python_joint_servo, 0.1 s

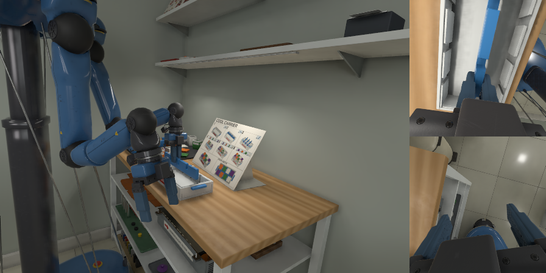R joints 50 -6 129 0 -104 0, 309 -488 926, 20 -24 -95, -76 -65 0, 94. L joints -32 14 101 4 -112 -40, 448 -32 903, 3 -8 -100, -96 -28 0, 13. Torso joints 700. Base. Camera 222 -1027 1232, 33 92 -20, 94 -33 6
right.servo_j([0.870, -0.106, 2.243, -0.003, -1.823, -0.002])
right.gripper.move(0.094)
left.servo_j([-0.564, 0.251, 1.768, 0.062, -1.951, -0.698])
left.gripper.move(0.013)
torso.move(0.700)
base.move(0.000, 0.000, 0.000)

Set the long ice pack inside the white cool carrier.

right.servo_j([0.872, -0.105, 2.241, -0.002, -1.821, -0.003])
left.servo_j([-0.567, 0.252, 1.749, 0.054, -1.941, -0.698])
left.gripper.move(0.000)
